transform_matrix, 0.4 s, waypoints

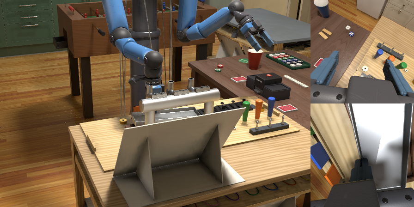R 540 -59 85, -1 0 -100, 100 7 -1, 3. L 392 478 302, 63 44 -65, 57 -82 0, 94. Base. Camera 2126 -322 838, -90 15 -41, 17 99 1
right matrix: -0.072 0.997 -0.007 0.540 0.997 0.072 -0.002 -0.059 -0.002 -0.007 -1.000 0.085; gripper: 0.003
left matrix: 0.531 0.570 0.627 0.392 0.366 -0.822 0.437 0.478 0.764 -0.002 -0.645 0.302; gripper: 0.094
base: 0.000 0.000 0.000

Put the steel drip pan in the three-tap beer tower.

right matrix: -0.206 0.979 -0.002 0.563 0.979 0.206 0.006 -0.058 0.006 0.000 -1.000 0.073; gripper: 0.000
